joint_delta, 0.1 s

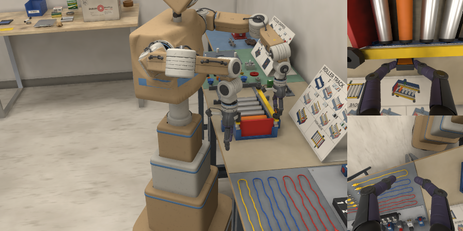R joints 121 48 -127 120 -68 11 63, 339 -331 186, 0 0 -100, -9 100 0, 40, tips 0 -29 146, 0 28 146. L joints 92 4 -114 64 -68 11 87, 456 139 84, 0 1 -100, -43 90 0, 31, tips 0 24 145, 0 -24 146. Torso joints 569. Base. Camera 622 -1476 995, -35 79 -50, 93 37 -5

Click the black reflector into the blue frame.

R500500500500500500500501t500500500i500499500 L494499497494505498497485t500475490i500539481 B500500500
